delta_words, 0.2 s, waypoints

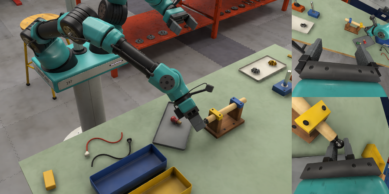R 179 736 750, 53 66 -53, -5 -60 -80, 22. L 168 577 1194, 59 37 -72, -74 -11 -67, 94. Camera 1664, -1 63 78, 100 1 0

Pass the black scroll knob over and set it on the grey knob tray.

R left 4 near 2 tipleft 1 close 22 L left 6 down 4 near 12 tipaway 0 close 4
